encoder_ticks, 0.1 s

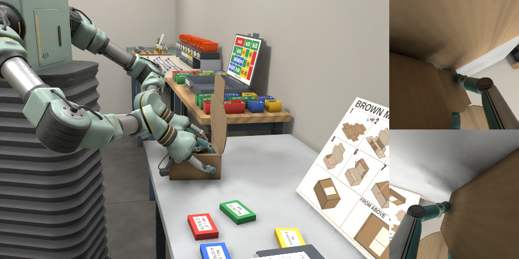R joints 54 29 -85 100 26 -66 8, 597 -56 38, 75 26 -61, -23 97 12, 7, tips 0 -15 144, 6 5 146, -11 7 144. L joints 53 31 -91 110 36 -108 41, 543 150 28, 76 17 -62, -20 98 2, 0, tips 0 7 145, 0 -6 143, -9 -5 147. Torso joints 362. Base. Camera 703 -1127 478, -14 95 -29, 99 15 2
2661,2380,1082,3184,2345,1297,2136,7,0,-15,144,6,5,146,-11,7,144,2649,2396,1016,3297,2463,820,2516,0,0,7,145,0,-6,143,-9,-5,147,362,0,0,2048

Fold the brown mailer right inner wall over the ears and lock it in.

2645,2378,1082,3183,2301,1292,2135,0,0,-3,137,4,-3,143,-13,0,142,2631,2392,997,3285,2403,819,2536,32,0,-18,128,-24,14,119,24,14,117,362,0,0,2048
